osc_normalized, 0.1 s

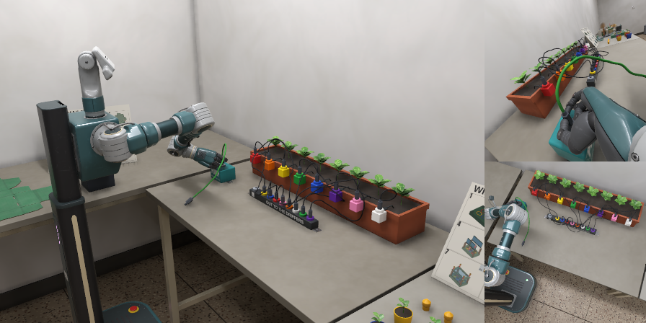R 600 25 83, 84 3 -54, 10 -99 9, 2, tips 18 35 105, 19 58 107, 7 45 63, -11 44 56, -22 42 51. Base. Camera -429 -1710 836, 51 79 -35, 83 -56 -4

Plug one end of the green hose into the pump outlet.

[0.000, 0.000, 0.000, 0.000, 0.000, 0.000, 1.00, 0.000, 0.000, 0.000, 0.000, 0.000, 0.000, 0.000, 0.000, 0.000, 0.000, 0.000, 0.000, 0.000, 0.000, 0.000, 0.000, 0.000, 0.000]
